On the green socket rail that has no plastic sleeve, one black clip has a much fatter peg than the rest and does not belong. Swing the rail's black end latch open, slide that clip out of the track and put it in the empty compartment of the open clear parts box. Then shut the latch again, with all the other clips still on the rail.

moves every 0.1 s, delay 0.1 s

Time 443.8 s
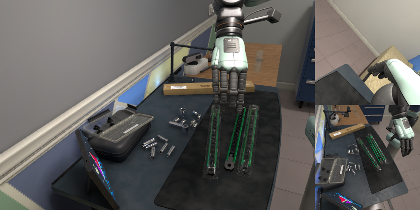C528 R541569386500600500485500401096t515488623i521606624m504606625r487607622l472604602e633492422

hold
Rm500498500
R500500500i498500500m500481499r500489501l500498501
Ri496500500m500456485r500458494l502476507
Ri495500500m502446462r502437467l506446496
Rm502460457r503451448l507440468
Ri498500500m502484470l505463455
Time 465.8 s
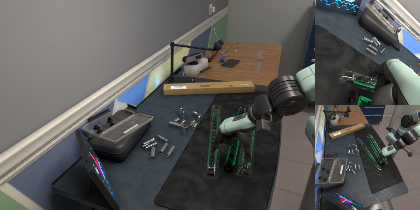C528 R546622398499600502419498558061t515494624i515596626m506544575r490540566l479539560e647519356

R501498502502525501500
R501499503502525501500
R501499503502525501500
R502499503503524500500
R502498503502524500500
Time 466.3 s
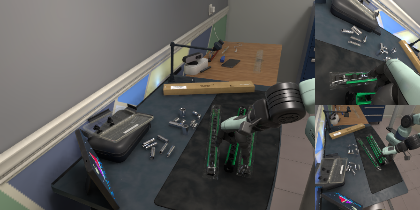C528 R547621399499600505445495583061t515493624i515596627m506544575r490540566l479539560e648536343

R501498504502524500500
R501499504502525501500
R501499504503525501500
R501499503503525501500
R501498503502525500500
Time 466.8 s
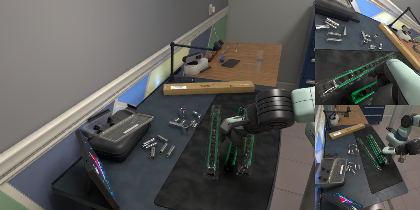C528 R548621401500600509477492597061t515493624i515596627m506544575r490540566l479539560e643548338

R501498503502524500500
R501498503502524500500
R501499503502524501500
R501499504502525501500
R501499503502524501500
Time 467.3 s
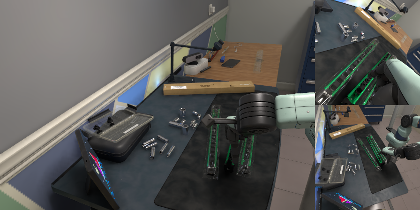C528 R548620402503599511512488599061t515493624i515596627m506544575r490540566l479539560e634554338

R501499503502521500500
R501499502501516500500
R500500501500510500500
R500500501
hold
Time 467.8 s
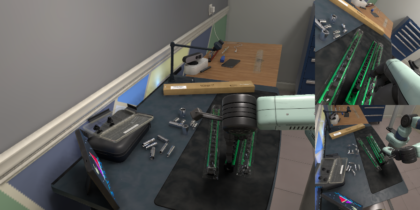C528 R548619403505599512536487592061t515493624i515596627m506544575r490540566l479539560e628557339

hold
R501505501t500501500
R501510502499500501500t500505501i500501500m500500499r500500499l500500499e499507498
R501517502t500501500i500504499l499500500
R500521501t500504501i500501500l500500499
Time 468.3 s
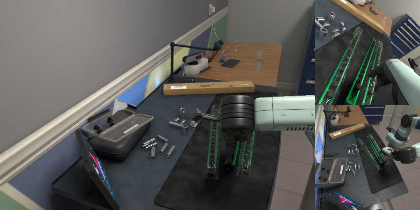C528 R549622404504599511537488592059t515496625i515597626m506544574r490540566l479539559e628558339

R500524500t500507501i500496501m500500497r500501498l500501498
R500524500t500498499i500501499m500500501r500500501l501500500
R500521500t500501500i500501500m500500501r500500501l500500501
R500518500t500505501i500497501m500500499r500500499l500500499
R500513500t500499500i500504499m500500501r500500501l500500501
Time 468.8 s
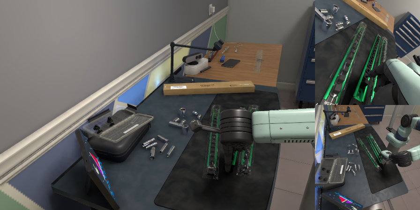C528 R549631404504599511537488592055t515500625i515595627m506544573r490540565l479539559e626563338

R500510501t500502500i500499500m500500499r500500499l500500499
R500507500t500505501i500496501m500500497r500500497l500500498
R500505500t500507501i500494501r500500497l501500497
Rt500493499i500505499m500500502r500500502l500500502
Rt500490498i500506498r500500502l500500502
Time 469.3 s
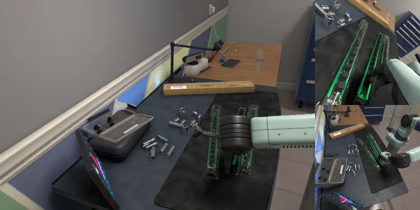C528 R549634404504599511537488592052t515502626i515595627m506544571r490540563l479539557e626564338

R500501500t500490498i500506498r500500502
Rt500496499i500505498r500500501l500500501
Rt500499500i500505497
Rt500501500i500506497
Rt500506500i500505498
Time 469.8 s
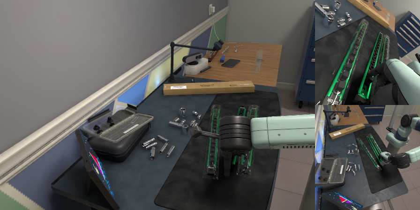C528 R548634404504599511537488592062t515494624i515599625m506544574r490540566l478539560e626564338

Rt500505500i500504500
Rt499505500
Rt499505500
Rt500505500
Rt500505500
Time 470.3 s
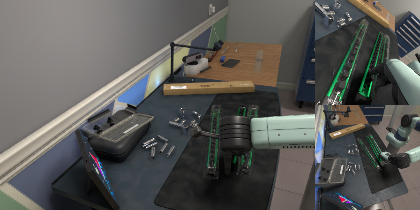C528 R549634404504599511537488592055t515503624i515602625m506544574r490540566l478539560e626564338

Rt500505500
Rt500505500
Rt500504500
Rt500504500
Rt500504500
hold
Rt500499500i500499500
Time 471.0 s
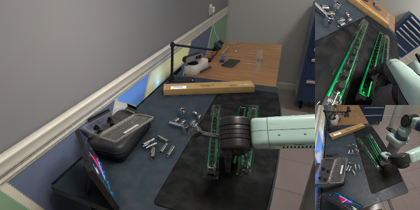C528 R549634404504599511537488592048t515510624i515602625m506544574r490540566l478539560e626564338

Rt501509500i501489503m500500499r500500499l501500499
Rt502523497i501474504m500500497r500500497l501500497
Rt503537492i502460502
Rt503538490i502458500m500500497r500500497l501500497
Rt503539489i502457499m500500497r500500497l501500497
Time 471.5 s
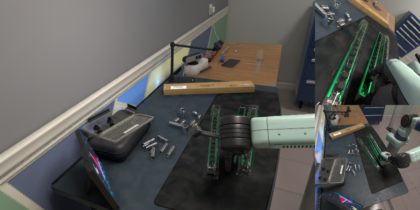C528 R549634404504599511537488592043t515513625i515598626m506544572r490540563l479539557e626564338

Rm500500497r500500497
Rm500500497r500500497l500500498
Rt502540488m500500497r500500497l500500498
Rm500500497l500501498
Rm500500497r500501498
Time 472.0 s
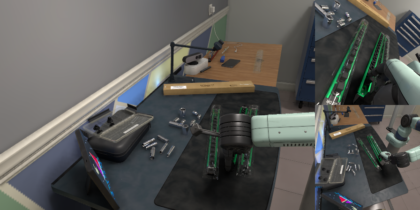C528 R549633404503599510537489592038t515517624i514595627m506546568r491540559l479539553e626563338

Rt503526490i503465494m500500497l500501499
Rt503528490i505467481m500500497l500501499
Ri505467482r499501499
Rm500500498l500501499
Rt503528485i505467484r499501499
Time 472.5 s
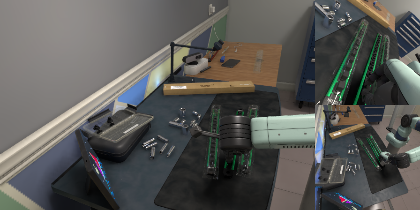C528 R548634404504599511537488592000t517547620i516567625m506545564r490541557l479541552e626564338

Rr500502499
Rt503528484
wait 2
R502501503
R503501506
R505500509t504528483
R505500511
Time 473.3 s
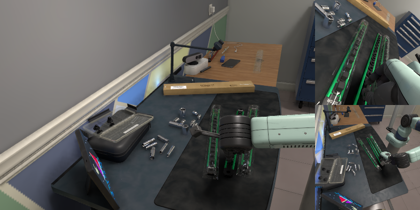C528 R549634405504599511537488592000t516548621i515568625m506545563r490543556l478542551e626564338

R506501512
R505501512
R505501511
R504501509t502522488i504473490
R503501506t500508497i501490498
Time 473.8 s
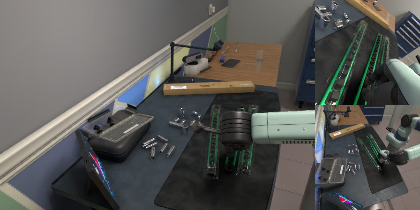C528 R551634409504599511537488592000t516548621i515568625m506545563r490543556l478542551e626563338

Rt500499500i500501500
Rt500496500i500503500
R500501501t500494500i500504499
Rt500479503i501507500m500499505r500498504l500500503
Rt499473504i500508500m500498507r500499504l500499503
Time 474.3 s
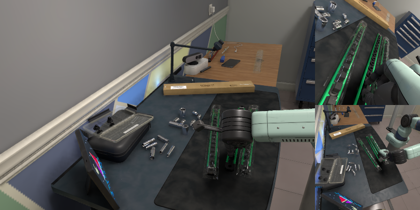C528 R551634410504599511537488592000t516545620i515571625m506545563r490543556l478542551e626563339

Rt499470504i500508500m500498507r500498507l501498506
Rt498468504i499510500m500500506l500499503
Rt498473503m500500505r500500503l500500503
Rt498479502i499508501r500500502l500500502
R501504499r500500502
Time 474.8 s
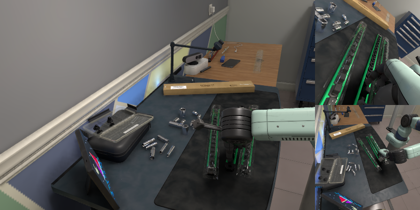C528 R551633411504599511537488592024t516520623i515575625m506543573r490541564l478540557e626562339

R501503499500500499500
R501499499t498488502i499508501r500500501l500500501
R501493499t498489502
R500484499t497490502i499509501
R500477500t499503500i500502500l501499501e504493500
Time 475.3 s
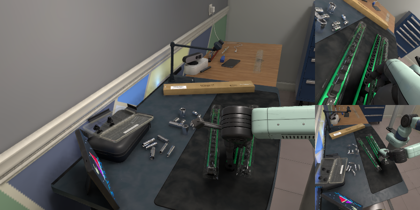C528 R551631411504599511537488592040t514508626i515582626m506543574r490541566l478540559e626561339

R499475499t500512499i500492499
R500479499t501513499i500488500
R500486500t501509499i500491500
hold
hold
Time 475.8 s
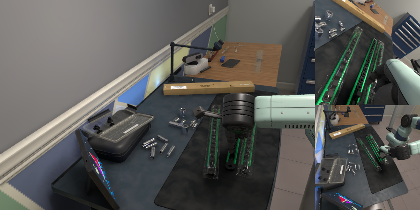C528 R551623410504599511537488592020t515522625i515572626m506543574r490540566l479539560e627558339

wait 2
Rt500499500i500501500
Rt500492501i500509501
Rt500480502i500522501
Rt500471499i500529498
Rt500474497i500523496
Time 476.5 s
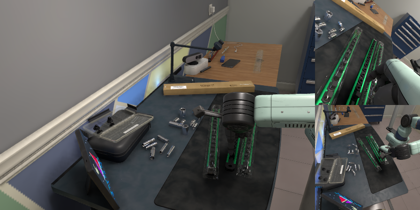C528 R551623410504599511537488592050t515504626i515593627m506543574r490540566l479539560e627558339

hold
hold
hold
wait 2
R500500500500496500500t500510501i500490502
R500500500500492500500t500516500i500481496
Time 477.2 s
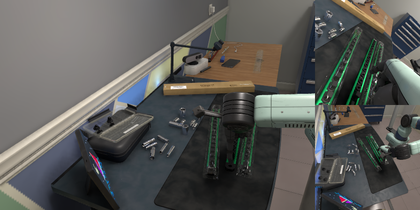C528 R551623410504599511537488592071t515488623i515605623m506543574r490540566l479539560e628558339

R500500499499486500500t500514498i500483494
R499500499498482499500t500511493i501484483
R500500499498479499500t501512486i502488487
R500500499498478499500t501510486i502490492
R501500499499477500500t501511489i501490498
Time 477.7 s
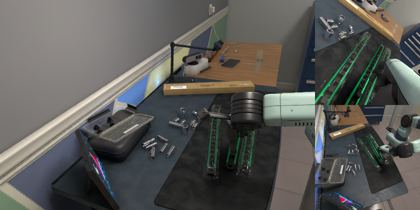C528 R551623410503599510516490598032t516513614i516576608m506543574r490540566l479539560e634553338

R500499499499477500500t501511495i501488500
R500499499499477500500t501510498i501490500
R500499499498477499500t501509500i501495500
R500500500498478499500t501506500i501498500
R500500500498478499500t500506500i500499500
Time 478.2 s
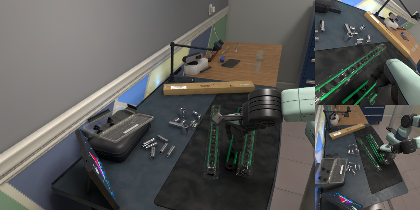C528 R551623410501600508483492598011t517528606i518563608m506543574r490540566l479539560e642545340

R500500500498478500500t500499499i501494498m500500499r500500499l500500499
R500501499498477500500t500499500i500499500m500501500r500500501l500501500
R500503499499477500500t500501499i500497499r499500500e509474513
R500505499499477500500t501509497i501494497m500500498r500500498l500500498e505473515
R500507500499477500500t500501500i499500500m500500501r500499500l500499500
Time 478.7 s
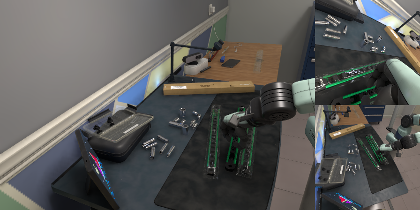C528 R551623410500600506452495588006t517531606i518559607m506544574r490540566l479540560e646534345

R500508500498477499500t500500501i499504501r500500501
R500509500498478499500i499505502l500500501
R500509500498478499500t500499501
R499509500498478500500
R500509500498477500500
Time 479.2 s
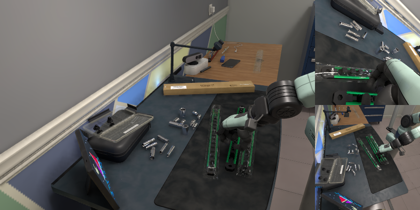C528 R551627409500600503426498568005t518532606i518561608m506544575r490540566l478539560e642519357

R500509500498477500500
R500508499498478499500
R500508500498481499500
R499507499498485500500
R499505499499491500500
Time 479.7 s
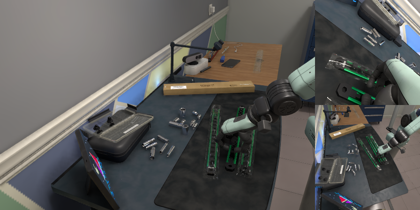C528 R551631409500600501409500542006t518532606i518561608m506544575r490540566l478539560e633505378

hold
hold
R500500500
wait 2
R502504500500499500500t500501500
R504508501
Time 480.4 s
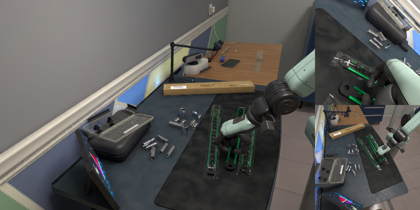C528 R551632409500600500407500537006t518532606i518561608m506544575r490540566l478539560e631504381

R504512501
R502515501
R501515500
R500513500
R500510500
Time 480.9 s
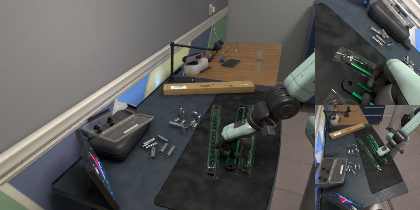C528 R552637409500600500407500536005t518533606i518561608m506544575r490540566l478539560e626506381

R500507500
hold
hold
Rt500499500
Ri500501501
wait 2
Ri499501502
Rt500504500i500496501
hold
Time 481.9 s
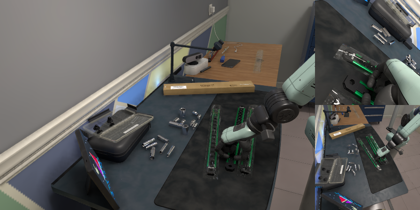C528 R551638409500600500407500536004t518533606i518560607m506544574r490540566l478539560e625506381

Rt500502500i501496500
Rt500499500i500496501
Rt500498500i500496501
Ri500496501
Rt500502500i500499500
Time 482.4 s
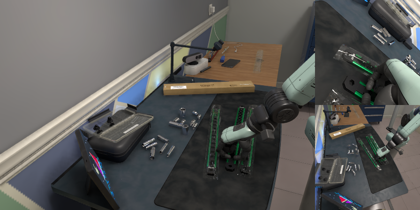C528 R551638409500600500407500536002t517532606i519554608m506544574r490540566l478539560e625506381

Rt501505498i501497498m500500498r500500498l501500499
Rt501508497i501495497m500500497r500500497l501500497
Ri501494497m500500497r500500497
Rt501508497i501493497m500500497r500500497l501500497
Rt501508496m500500497r500500497
Rm500500497r500500497l501500498
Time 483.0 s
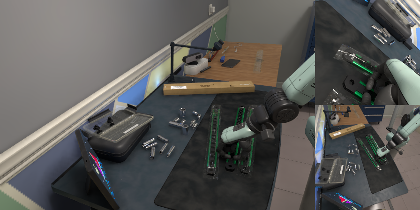C528 R551638409500600500407500536001t518534607i519555608m506544570r490540562l479539556e625506381

Rm500500497r500500497l500500498
hold
Rm500500497r500501497l500500498
hold
R501501500m500500497l500501498
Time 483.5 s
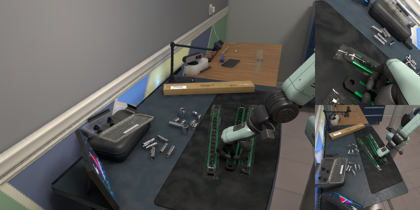C528 R551638409500600500407500536001t518534607i519555608m506544565r490541558l479539553e625506381

R501499500
R501497499m500501498r500501499l500501499
R500495499500500500500
R499492498
R499490498t500505498i501496498r499501499l500501499
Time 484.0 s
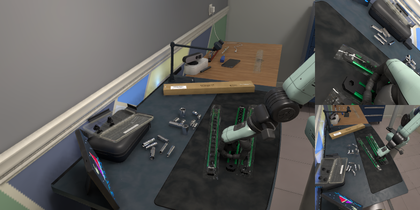C528 R552637409500600500407500536000t518539604i520551606m506545563r490542557l478540551e627506381

R499490496t500504499
R498490496t499502502i499500502m500499512r500498510l501498509
R498493497t499503502l501498509
R499496498t500503501r500499508
Rt500501499i500498499m500500502
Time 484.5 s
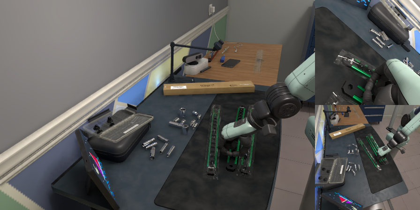C528 R551634408500600500407500536000t517540607i519552608m507543574r490540566l479539559e630505380

Rt501502498i501496498m500500498r500501498l500500499
Rm500500497r500500497l500500497
Ri501498499r500500498l500500498
R501502501t500499499i499502499m499500500
R502504503t500495500i499507500m500500502r500500502l500500502
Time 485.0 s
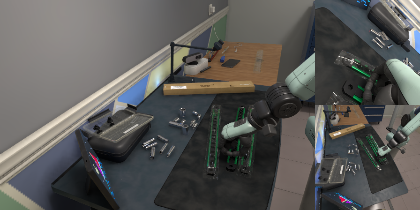C528 R551634408500600500407500536000t517540606i519552608m506544572r490540564l479539557e630505380

R503508505t500494500i499509500
R503510505m500500502r500500502
R502511504i499504500
R501511503
R501510502
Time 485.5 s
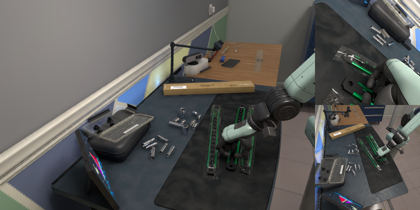C528 R552637409500600500407500536003t517534606i518561608m506543574r490540566l478539559e626506381

R500508501t500499500
R500506500
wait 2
Rt500499501i500501502
hold
Rt500499502m500500502
Ri499502503
hold
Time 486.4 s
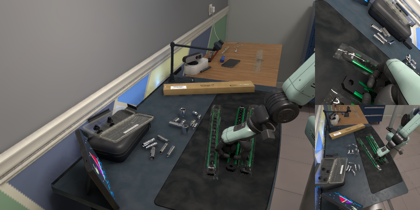C528 R552638410499600500407499536003t517533606i518560607m506543574r490540566l478539559e625506381

hold
Rt500504501i500496502
Ri500496501m500501501
Rt500504500i500496501
Rt500498500i500496501
Ri500496501
Ri500496501
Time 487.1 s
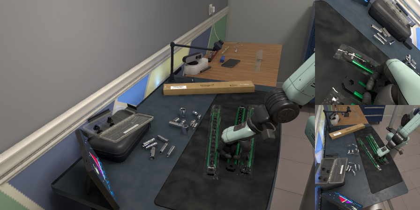C528 R551638410499600500407499536000t517534606i519553607m507544574r490540566l478539559e625506381

R502505499500499499500i500499501
Rt501507497i501496497m500500499r500500499
Rt502515493i502489493m500500497r500500497l501500498
R502505499t503521488i504483488
Rm500500497r500500497l501501497
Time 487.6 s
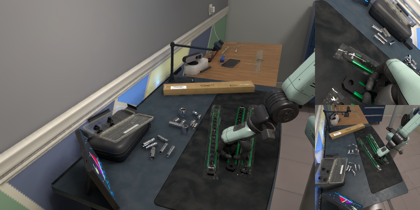C528 R552639410500600500406500535000t517535606i520553607m507544572r490540564l479539558e624506382

Rt503521487i504481487m500500497r500500497
Rm500500497r500500497l500500498
Rm500500497r500500497l500500498
hold
Rm500500497r500501497l500501498
hold
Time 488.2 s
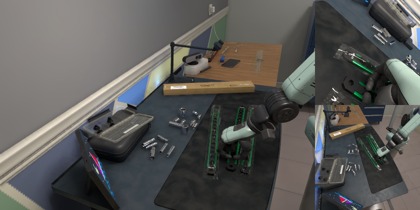C528 R552638410499600500406500535000t517535606i519554607m507544567r490540559l479540554e624506383

R501504500m500500497l500501498
R501502500
R501500499m500501498r500501499l500501498
R501498499
R501497499
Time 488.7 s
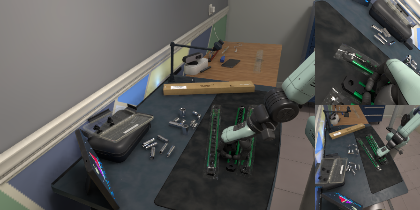C528 R552638409500600500406500535000t517535607i519553608m507545563r490541557l478542551e625506382

R500495499r499501499
R500493499t504523485i505480485
R499492498
R499493498
hold
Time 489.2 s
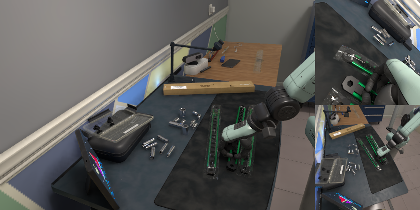C528 R552636409500600500406500535000t518538606i520548605m507545563r490542556l478542551e628505382

Rt503520487i504485488r500501500
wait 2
Rt503520487i504484488
hold
R498500501500501500500t502517489i503487490m500500501l500500501
R495500502500504500500t501507495i501498496m500499505r500498504l501499504
R491499503500506500500t500495500i499511501m500499509r500497508l501498506
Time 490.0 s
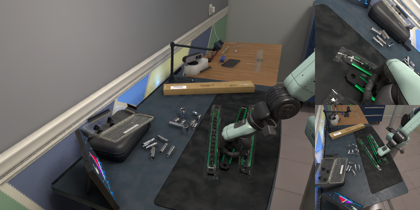C528 R551635409500600500407500536000t518540606i520549606m507545564r490543556l478542551e628505381

R489499503500507500500t500489502i498515502m500500506r500499505l501498506
R491501502500506500500i499513503m499500506r500500503
R494503501t500494501i499506501r500500502l500499503
Rl500500502
R499502500t500501499i500499500m500500501r500500502
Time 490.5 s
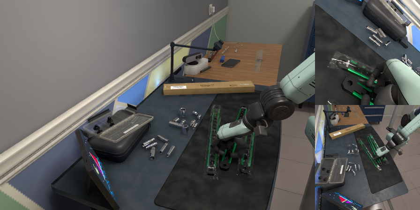C528 R548636410500600500410500543009t518530607i518564608m506544574r490541564l479539559e627508376

Ri500499500r500500502
hold
hold
R500503501i500499499
R500507501t500504499i500495498m500500498r500500498l500500499
R500508501t500501500i500498499m501500500r500499500l500499500
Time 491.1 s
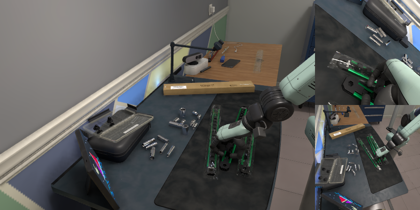C528 R548637410500600500410500543006t518532606i518562607m506544574r490541566l478540559e626509376

R500507501t500504499i500496499m500500498r500500498l501500498
R500504501t500499500i500500501m500500501r500500501l501500500
Rt500499501i500501501l500500501
Ri500503501
Ri499503502m500500501
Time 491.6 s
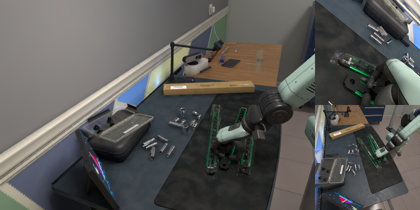C528 R548638410500600500410500543004t518533606i518560607m506543574r490540566l478539560e624509377

hold
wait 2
Rt500505500i500496501
hold
Ri501495500
Rt500498499i501495500
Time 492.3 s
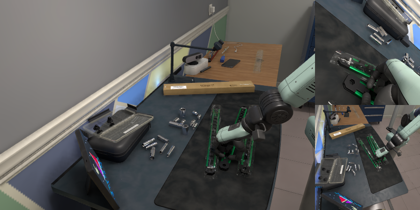C528 R548638410500600500410500543001t517535607i518558608m506543574r490540566l478539560e624509377

Ri501495500
Rt500500499i500500499
R501502499t500503499i500499499m500500498r500500498l501500498
Rt500505498i500498498m500500497r500500497
Rm500500497r500500497l501501497
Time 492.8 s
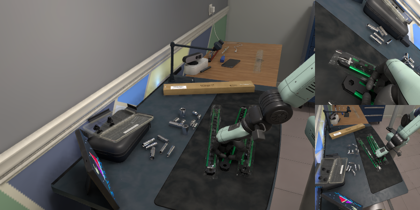C528 R548638410500600500410500543000t517535606i519555607m506543573r490540565l479539559e624509377

Ri500497499m500500497r500500497
Rm500500497r500500497l500500498
Rm500500497r500500497l500500498
Rm500500497l500500498
Rm500500497r500501498l500501498
